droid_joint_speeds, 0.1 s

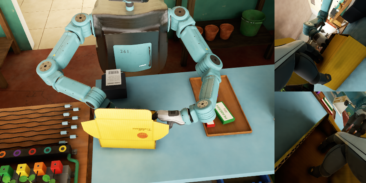R joints 87 32 -78 88 90 -57 -34, 566 -60 878, 15 -1 -99, 13 99 1, 57, tips 16 11 124, 21 83 125, 4 84 125. L joints 81 23 -58 53 125 -73 -90, 618 63 938, 14 -53 -84, 23 84 -49, 47, tips 15 -15 125, 21 -76 125, 4 -76 125. Torso joints 225. Base. Camera 1199 -13 1796, -68 2 -73, 7 100 -4

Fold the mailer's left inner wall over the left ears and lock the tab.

[-0.02, -0.01, -0.01, -0.02, 0.00, 0.01, -0.02, 0.36, 0.000, 0.000, 0.000, 0.000, 0.000, 0.000, 0.000, 0.000, 0.000, 0.19, 0.05, -0.43, 0.46, -0.51, 0.37, 0.56, 0.56, 0.000, 0.000, 0.000, 0.000, 0.000, 0.000, 0.000, -0.010, 0.000, 0.008, 0.000, 0.000, 0.00]
